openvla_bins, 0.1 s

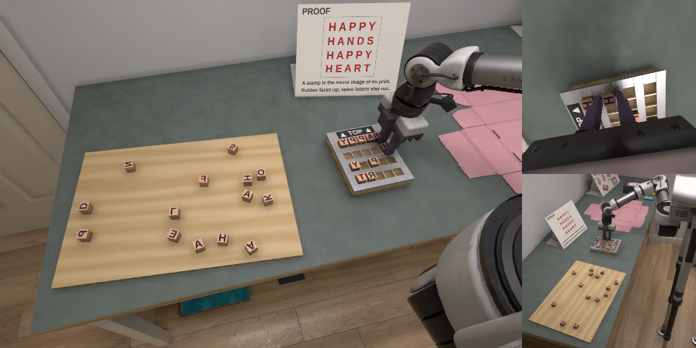R 307 -71 732, 0 57 82, 23 80 -55, 26. Base. Camera 612, 0 -56 -83

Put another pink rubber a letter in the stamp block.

128 126 125 128 128 128 78 128 128 128
